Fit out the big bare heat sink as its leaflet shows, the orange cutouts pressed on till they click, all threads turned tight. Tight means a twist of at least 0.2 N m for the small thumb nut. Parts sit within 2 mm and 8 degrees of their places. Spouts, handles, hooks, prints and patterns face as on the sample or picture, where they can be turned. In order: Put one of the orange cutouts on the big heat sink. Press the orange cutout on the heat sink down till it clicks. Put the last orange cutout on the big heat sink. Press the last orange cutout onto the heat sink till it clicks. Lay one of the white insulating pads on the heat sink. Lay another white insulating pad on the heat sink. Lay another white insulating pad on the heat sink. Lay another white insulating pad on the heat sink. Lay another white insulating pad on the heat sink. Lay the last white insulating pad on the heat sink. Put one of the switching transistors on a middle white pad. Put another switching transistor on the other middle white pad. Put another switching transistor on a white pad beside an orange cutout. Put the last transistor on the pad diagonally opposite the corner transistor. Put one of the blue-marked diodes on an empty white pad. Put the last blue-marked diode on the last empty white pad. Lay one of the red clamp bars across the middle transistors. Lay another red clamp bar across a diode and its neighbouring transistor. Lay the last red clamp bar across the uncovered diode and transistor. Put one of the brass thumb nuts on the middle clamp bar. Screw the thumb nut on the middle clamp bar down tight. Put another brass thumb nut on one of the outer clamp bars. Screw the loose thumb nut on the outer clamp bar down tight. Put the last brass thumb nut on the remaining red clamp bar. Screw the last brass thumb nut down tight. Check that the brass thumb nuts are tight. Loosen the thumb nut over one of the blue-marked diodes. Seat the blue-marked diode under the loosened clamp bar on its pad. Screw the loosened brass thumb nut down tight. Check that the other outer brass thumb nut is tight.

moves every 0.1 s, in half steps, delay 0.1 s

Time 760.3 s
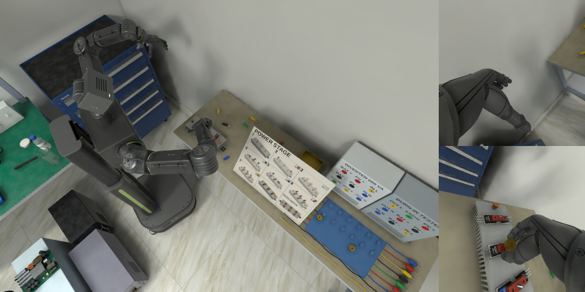C561 R463785432500600499500501600023t513521604i517557606m503557606r489557602l477560592e473702346 L405724522500600499416500445081t513510603i518411604m503410605r489410602l476412586e315707515

Rt500507498i500495499m500496499r500495500l500496500e503518495
Rt501520493i500489496m500490498
R498502500498522500500m500490498e507534487
R498502500498556500500t500516494m500494498
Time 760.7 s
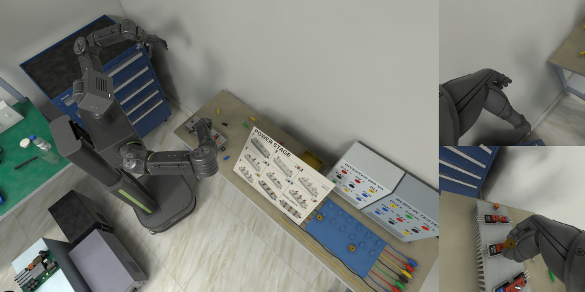C561 R463785432500600500498500600018t514525604i518555606m504556605r489550602l477553592e474704345 L405724522500600500416500445081t513510603i518411604m503410605r489410602l476412586e315707515

R500500500500588500500t501519493i499489496m500494498
R502498500502606499500t503522491i499487495m500492497
R502498500502610499500t504525489i499485495m500491497
R502498500502612499500t504528487i499483494m501490496e510516575
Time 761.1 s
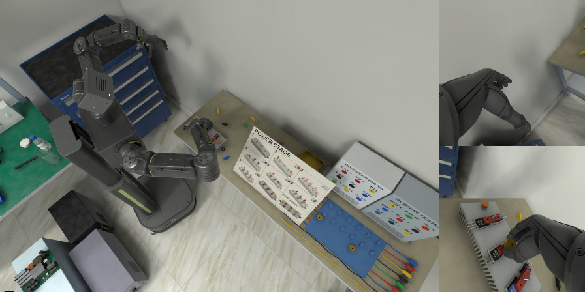C561 R462785432500600499537501593017t512526604i518554605m503556605r489550602l477552592e475713344 L405724522500600499416500445081t513510603i518411604m503410605r489410602l476412586e315707515

R502498500502610499500t504531485i498482493m501489496e504484600
R502498500500608498500e492450624
R502498499500598498500t504532484i498480492m500487496r500498500l500497500e483436619
R503498497499580498500e476436603
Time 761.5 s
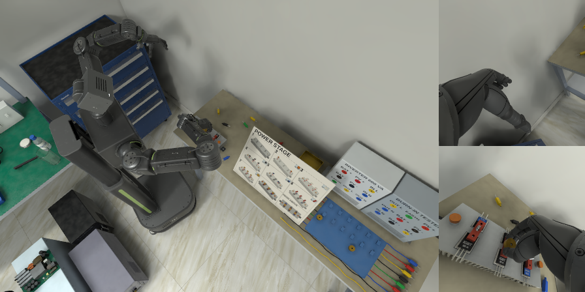C561 R463785433499600500586500552016t513526604i517554605m504556605r489550602l477552592e476712358 L405724522500600500416500445081t513510603i518411604m503410605r489410602l476412586e315707515

R503498497500566500500t504531485i500481493e470440585
R503498495500558500500t505529487i500483494e469446573
R501498494500556500500t504526489i499485495m500489496e467448568
R501498496498554500500t505523491i498488496e463452567
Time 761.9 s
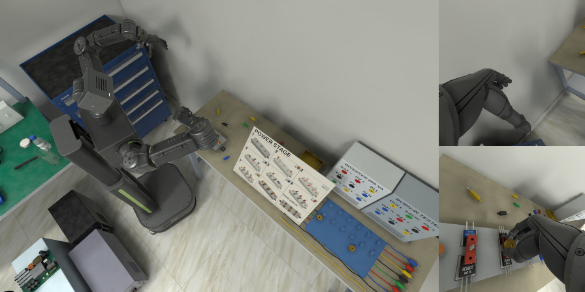C561 R463785433500600500599500515016t511526604i519553605m503556606r489548602l477549592e472702374 L405724522500600499416500445081t513510603i518411604m503410605r489410602l476412586e315707515

R501500496498554500500t504520492i498489496m500491496e459454566
R501500496500554502500t504517494i498490497m501491497e455458563
R501498494500554500500t504516495i498491497m501492497e457462555
R499498496500554500500e463474549
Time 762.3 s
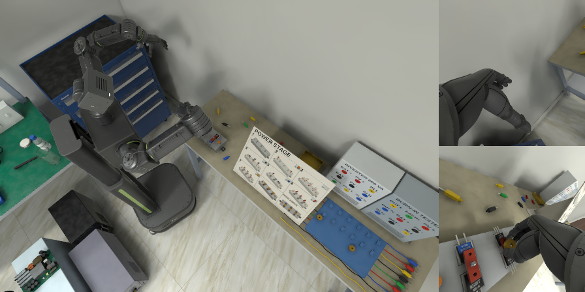C561 R463785433500600500598500480017t512525604i519553605m503555606r489548602l477549592e466694385 L405724522500600499416500445081t513510603i518411604m503410605r489410602l476412586e315707515

R499498496500554500500t505519494i499490497e467480543
R499500496500554500500t505520493
R499498496500544502500t503510498i499495499m500496499e484496525
R497498495500530502500t501500500i500501500m500499500e487496517
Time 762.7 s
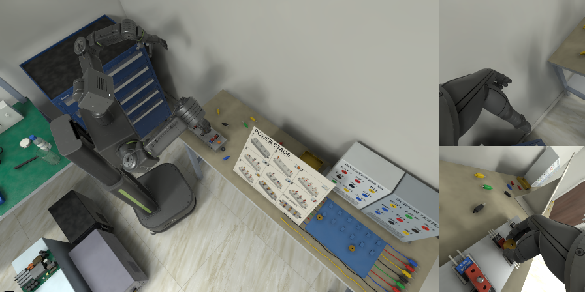C561 R464785433501600500587499450017t511524604i518553605m504556606r489548602l477549592e460690393 L405724522500600499416500445081t513510603i518411604m503410605r489410602l476412586e315707515

Rt501499500m500501500r500501500l500501500
R497500495t501498500i500502500r500502500l500502500
Rt501498500i499502500m500502500r500503500l500503500
Rt501497500i499503500m500503500r500504500l500504500
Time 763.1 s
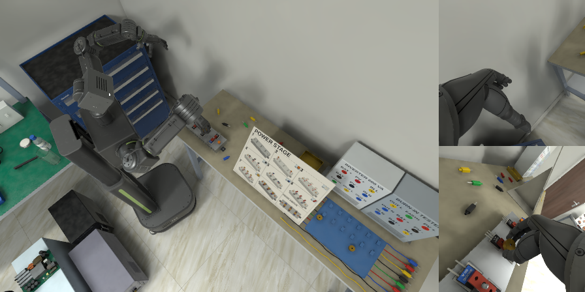C561 R464785433500600500579500439021t511522604i519555606m504557606r489548602l477550592e458690395 L405724522500600499416500445081t513510603i518411604m503410605r489410602l476412586e315707515

Rt501493500i499508499m500507499r500512500l499511500
Rt501495500i499508499m500504499r500513500l499512500
Rt501499500i500502499m499499499r500507500l500507500
Rt500499500i500501500m499500500r500504500l501505499
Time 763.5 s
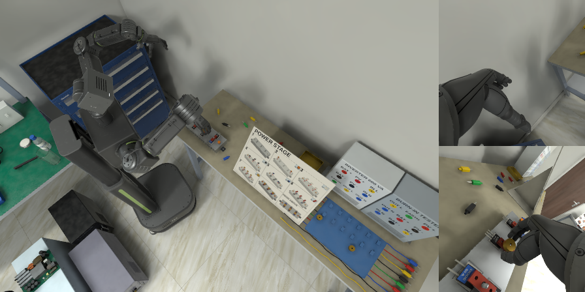C561 R463785433500600500579500439033t512517604i517562605m504563605r489559602l476560592e458690395 L405724522500600499416500445081t513510603i518411604m503410605r489410602l476412586e315707515

Rt500499500
hold
Rl500501500
hold
hold
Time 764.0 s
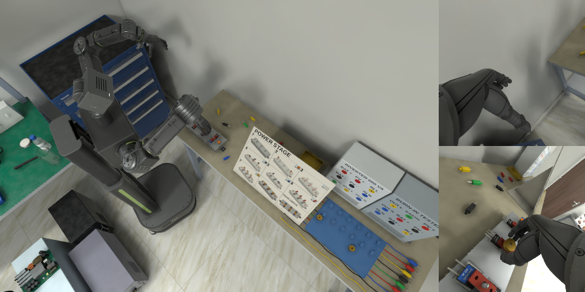C561 R463785433500600500579500439034t512516604i518563605m503563605r489563602l477565591e458690395 L405724522500600499416500445081t513510603i518411604m503410605r489410602l476412586e315707515

R499492498
R499486496
R495474495e491480494
R492466492e481466495
R484466488e471458499
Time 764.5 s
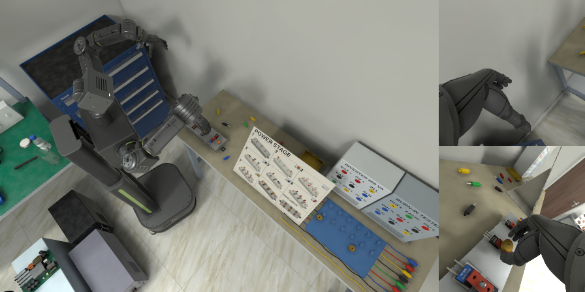C561 R463783433500600500579500439034t512516604i518563605m503563605r489563602l477565591e458688394 L405724522500600499416500445081t513510603i518411604m503410605r489410602l476412586e315707515

R476472482e474462498
R463482474
R454490468
R450494463
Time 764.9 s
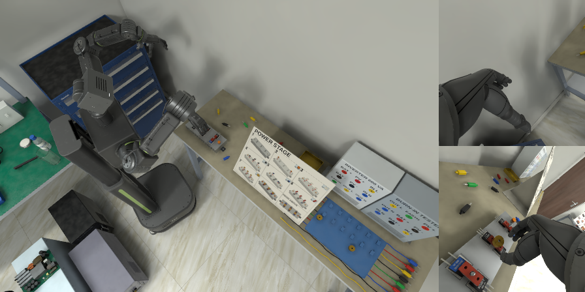C561 R459778430500600500580500439034t512516604i518563605m503563605r489563602l477565591e453682394 L405724522500600499416500445081t513510603i518411604m503410605r489410602l476412586e315707515

R450498463
R464500472
hold
hold
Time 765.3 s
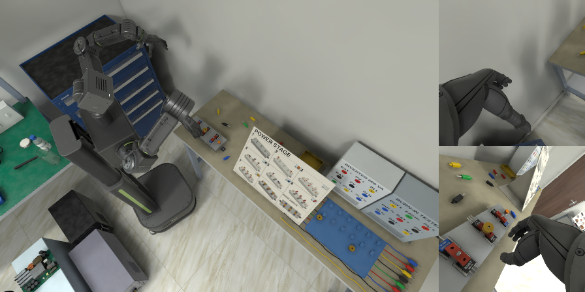C561 R451778425500600500580500439034t512516604i518563605m503563605r489563602l477565591e452679393 L405724522500600499416500445081t513510603i518411604m503410605r489410602l476412586e315707515

hold
R507498504500478500500i500499500
R515498508500454500500
R520498511500436500500e500486482
R522500512502430500500e506488475
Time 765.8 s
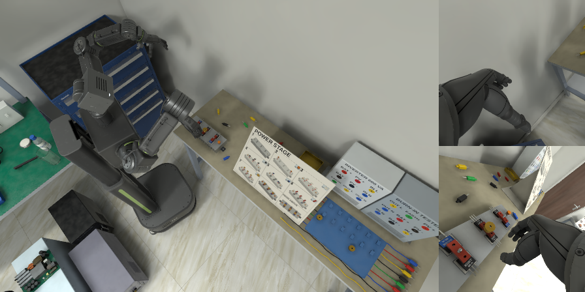C561 R452778425500600500585500448034t512516604i517563605m503563605r489563602l477565591e452679392 L405724522500600499416500445081t513510603i518411604m503410605r489410602l476412586e315707515

R524500512500430500500e524502463
R524500512500430500500e547520446
R524500512500430498500e555530437
R524500512502430499500e544522439
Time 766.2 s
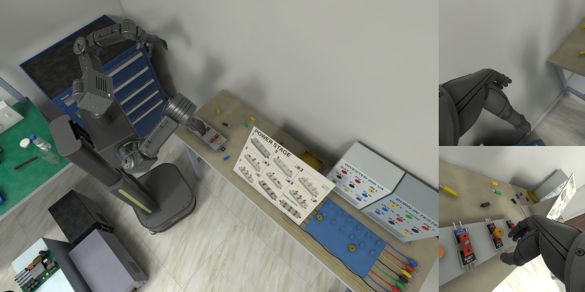C561 R456778428500600499599500486034t512516604i517562605m503563605r489563602l477565591e455679386 L405724522500600499416500445081t513510603i518411604m503410605r489410602l476412586e315707515

R524500512502430500500e536516437
R521498514502430500500e540526430
R521498514502432500500e548542417
R522500512502436500500e548552415
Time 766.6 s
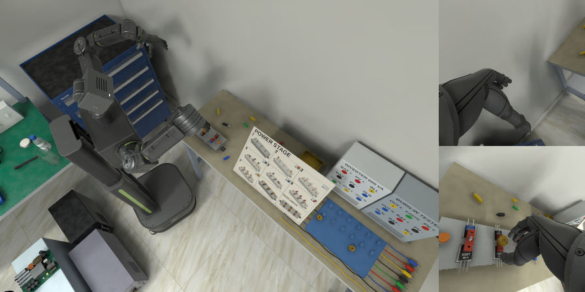C561 R460778431500600499596500528034t512516604i517562605m503563605r489563602l477565591e462682375 L405724522500600499416500445081t513510603i518411604m503410605r489410602l476412586e315707515

R517500506502456500500e532538438
Re516524467
hold
hold
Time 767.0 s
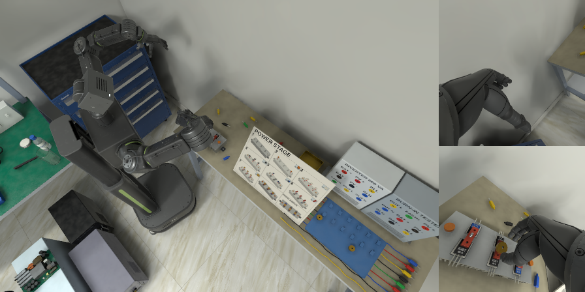C561 R463778432500600500584500554034t512516604i517562605m503563605r489563602l477565591e468689364 L405724522500600500416500445081t513510603i518411604m503410605r489410602l476412586e315707515

R499500498500500498500
hold
hold
hold
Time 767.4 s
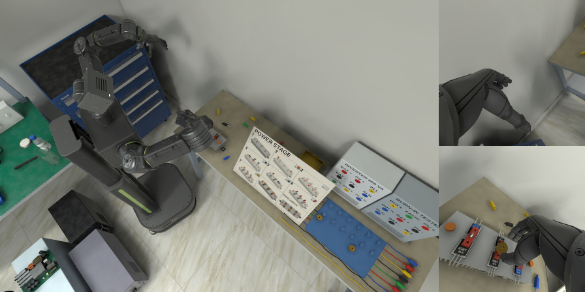C561 R463778432501600500584499555034t512516604i517562605m503563605r489563602l477565591e469689364 L405724522500600499416500445081t513510603i518411604m503410605r489410602l476412586e315707515

R499510498500500502500
R499520498e515528500
R500528498e518538500
R500530498e518540500
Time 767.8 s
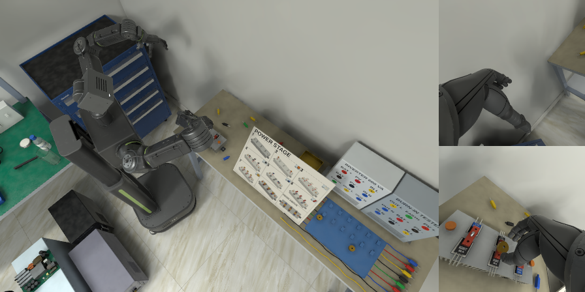C561 R463780432500600500584500555034t512516604i517562605m503563605r489563602l477565591e469691364 L405724522500600499416500445081t513510603i518411604m503410605r489410602l476412586e315707515

R500524498e515538500
R499518498e514534495
hold
hold
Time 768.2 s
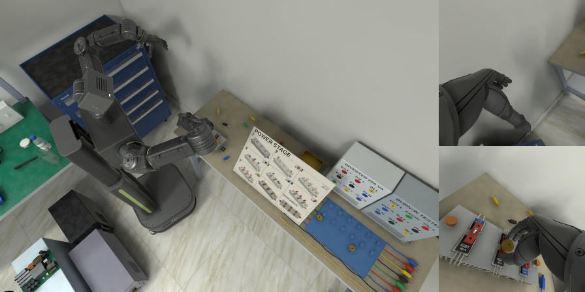C561 R463784432500600500584500555034t512516604i517562605m503563605r489563602l477565591e472697364 L405724522500600499416500445081t513510603i518411604m503410605r489410602l476412586e315707515

hold
R498502500500486500500e506514483
R498502500500468500500e512528462
R499502498500448500500e517546432
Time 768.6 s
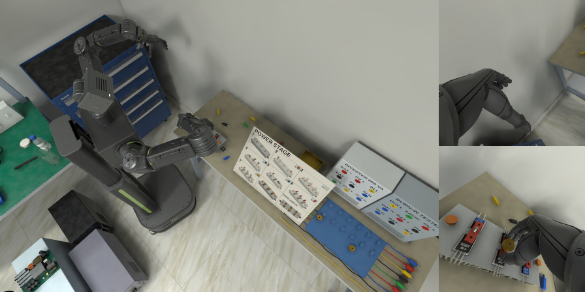C561 R463785432500600500583500556034t512516604i517562605m503563605r489563602l477565591e473699363 L405724522500600499416500445081t513510603i518411604m503410605r489410602l476412586e315707515

R499500496502434500500e515554415
R499500496502424500500e509554414
R501500496502424500500t500503500i500498500m500497500r500497500l500496500e502542426
R501498496502444499500t500508500i500492500m500491500r500491500l500491500
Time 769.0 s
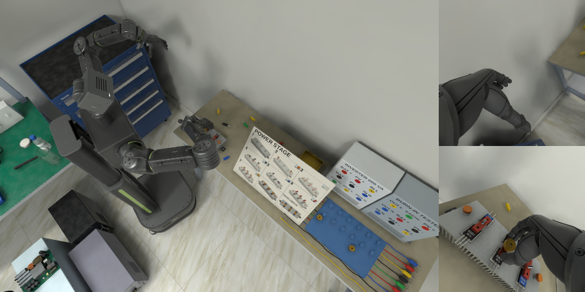C561 R463785432500600499559501581034t512516604i517562605m503563605r489563602l477565591e475707351 L405724522500600499416500445081t513510603i518411604m503410605r489410602l476412586e315707515

R500498498502468500500t500504500i500496500m500497500r500494500l500494500
R498498500502490500500t501510498i500495499m500498499r500495500l500495500
R498500500500500500500t502522493i500489497m501494498r500495500l500496500
R499500498t504533486i499483495m501490497
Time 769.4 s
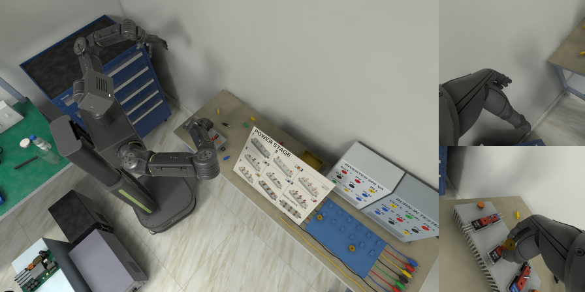C561 R463785432500600500536500593022t512522604i517557605m503558605r489556603l477558592e475709345 L405724522500600499416500445081t513510603i518411604m503410605r489410602l476412586e315707515

R500498498500506500500t504529487m500492497
R500498500500524500500t504530485i499483493m500491496
R502498500500544500500
R502498500500556500500i500483493
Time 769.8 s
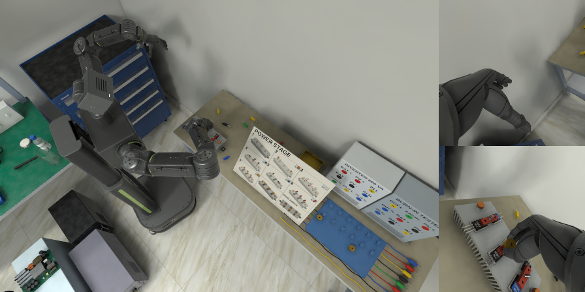C561 R462785432500600500540500592016t513526603i517555605m503556605r489552603l477554592e475710345 L405724522500600500416500445081t513510603i518411604m503410605r489410602l476412586e315707515

R502498500500558500500i500484494
R502498499500556500500
R502498499500554498500
R502498499500552498500e502502548
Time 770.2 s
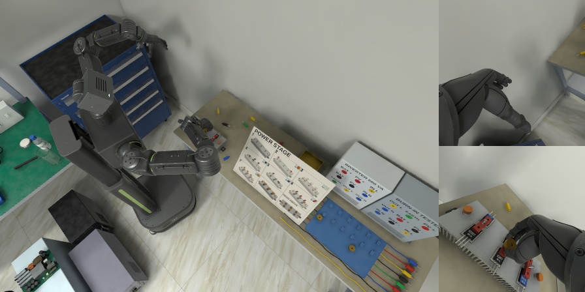C561 R462785432499600500567501574016t509526603i519553604m503557605r489552603l477554592e476713350 L405724522500600499416500445081t513510603i518411604m503410605r489410602l476412586e315707515

R504498499500552498500t511529486m501489496e499488555
R504498499500554500500e495468563
R504498499500552500500t510523491i498489496m500491497e489456567
R505498497500538498500t504508498i499496499m500497499e489458553
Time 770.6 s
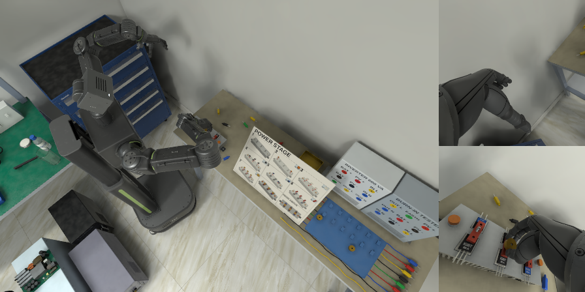C561 R462785433499600500585500552015t507527603i520553604m503557605r489552603l477554592e476712359 L405724522500600499416500445081t513510603i518411604m503410605r489410602l476412586e315707515

R503498497500524498500t500499500i500501500m500501500r500501500l500501500
Rt501499500i500502500r500502500l500502500e493482519
Rt502499500i500503500m500502500r500503500l500503500
R501498496t502499500i500502500m500503500r500503500l500503500
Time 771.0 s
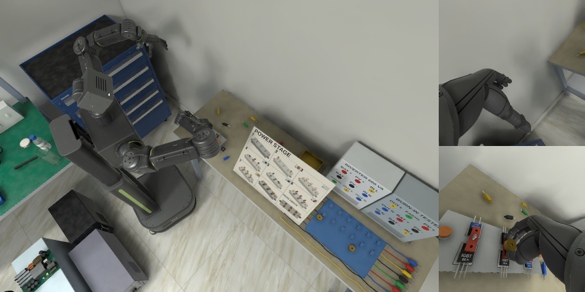C561 R463785433500600500593500537018t504525603i521553604m503558605r489552603l477555592e475706365 L405724522500600499416500445081t513510603i518411604m503410605r489410602l476412586e315707515

Rt502494500i499506500m500506500r500507500l500507500
Rt505491501i498508501r500509500l500508500
Rt505493501i498505501m500502500
Rt504497501
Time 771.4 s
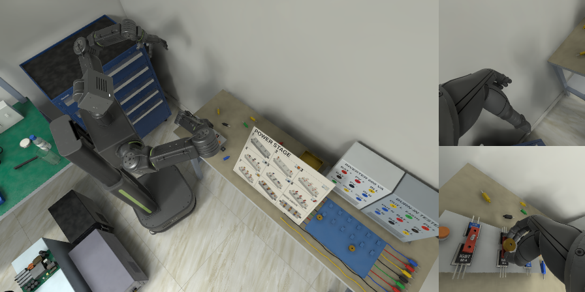C561 R463785433500600500593500536030t508519603i520560605m503563605r489560603l476562592e475705366 L405724522500600499416500445081t513510603i518411604m503410605r489410602l476412586e315707515

R499500498500492500500i499500500
R499498498500478500500t502500500
R499498498500460500500
R499498496500442500500
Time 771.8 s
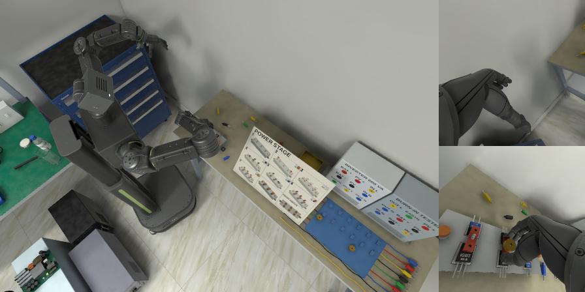C561 R463785433500600500592500540034t512516604i518562605m503563605r489563603l476565592e475705365 L405724522500600499416500445081t513510603i518411604m503410605r489410602l476412586e315707515

R499500496500428500500e505512429
R499500496500422500500
R499500496500432500500t500505500i500495500m500495500r500494500l500494500e502520435
R501498496502456500500t500511500i500489500m500489500r500489500l500489500
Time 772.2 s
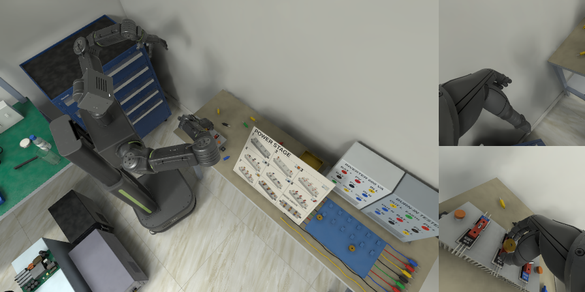C561 R463785433500600499571500571034t513516604i518562605m503563605r489563603l476565592e475706355 L405724522500600499416500445081t513510603i518411604m503410605r489410602l476412586e315707515

Rt500504500i499498500m500499500r500495500l500495500
R500498498502496500500t501515496i499493498m500497499r500495499l501496500
R499500498500502500500t503525490i499487495m500495497l501498500
Rt504532485i499482493m500491497
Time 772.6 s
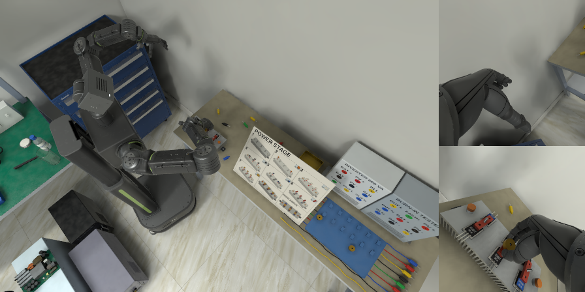C561 R463785432500600500556500583022t513522604i518557605m503558605r489556603l476557592e475708349 L405724522500600499416500445081t513510603i518411604m503410605r489410602l476412586e315707515

R500498500500514500500
R502498500500536500500t503530486i500481493m501491497r500498500l500498500
R502498500500552500500i500481493m501490497
R502498500500558498500
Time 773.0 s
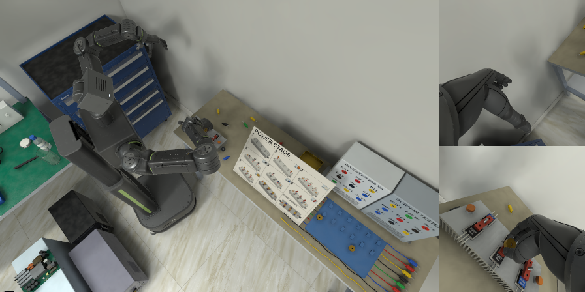C561 R462785432500600500561500579017t512526603i518555605m503557604r489553602l477554592e475709351 L405724522500600500416500445081t513510603i518411604m503410605r489410602l476412586e315707515

R502498499500556498500t506531485i498483494e502504550
R502498499500554498500
R503498497500554500500e493478560
R502498499500554500500t511531485e487462567
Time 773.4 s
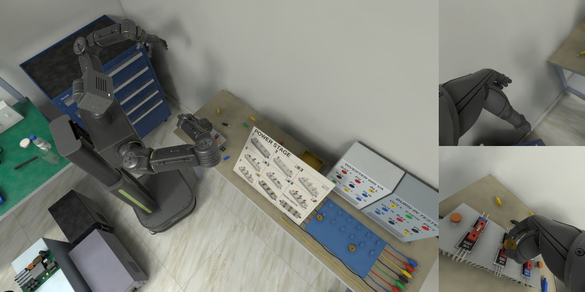C561 R462785433500600500583500556016t508526603i519553605m503557605r489551602l477553592e476710358 L405724522500600499416500445081t513510603i518411604m503410605r489410602l476412586e315707515

R503498497500554500500e480446571
R503498497498554500500t514531485m500489496e473444576
R503498495499546498500t508516495i498492497m500494498e474452564
R503498495499532498500t501500500i499500500m500499500e478464548
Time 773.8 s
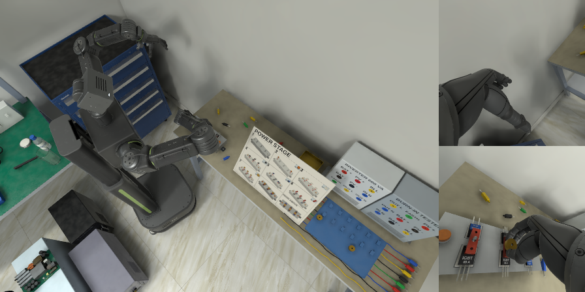C561 R462785433499600500596501529015t505527603i520552605m503557605r489551602l477553592e473703369 L405724522500600499416500445081t513510603i518411604m503410605r489410602l476412586e315707515

Rt500499500i500501500m500501500r500501500l500501500
R504498493500508500500t502498500i500502500m500502500r500502500l500502500
Rt502499500i500502500m500503500r500503500l500503500
Rt501498500i500502500m500503500r500504500l500504500
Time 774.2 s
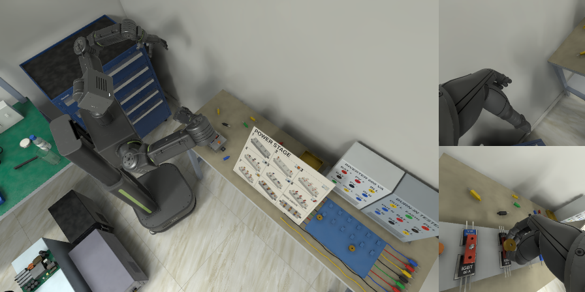C561 R463785433500600500599500516020t505524603i520555605m503558605r489552602l477554592e471699375 L405724522500600499416500445081t513510603i518411604m503410605r489410602l476412586e315707515

Rt503492500i499507500m500506500r500509500l500510500
R498500500t505492501i498507500m500504500r500508500
Rt505495501i498505500m501501500r500506500
Rt504499501
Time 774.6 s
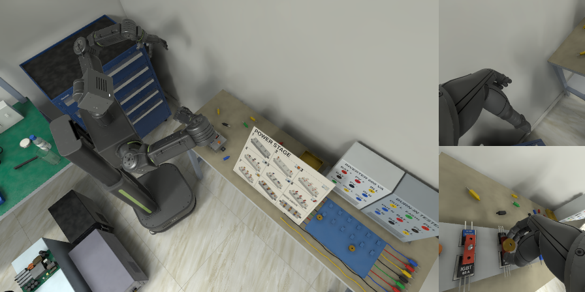C561 R463785433500600500599500515032t508517603i519561605m503564605r489561602l477563592e471698375 L405724522500600499416500445081t513510603i518411604m503410605r489410602l476412586e315707515

R499500498m500499500
hold
hold
R499498498500486500500e494482499
R499498498500468500500
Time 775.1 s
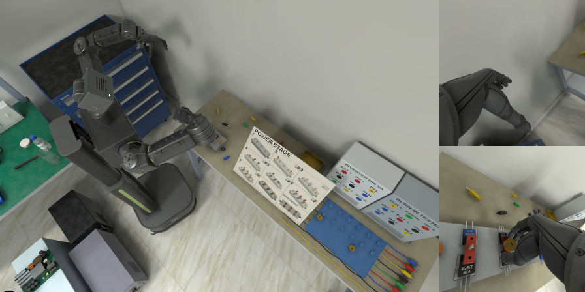C561 R463785433500600500599500515034t512516604i518562605m503563605r489563602l477565592e471699375 L405724522500600499416500445081t513510603i518411604m503410605r489410602l476412586e315707515

R499498498500448500500e500478469
R499498498502434500500e513500441
R499498496502424500500e524528413
R499498496502424500500t501503500i500498500m500497500r500498500l500497500e526550403
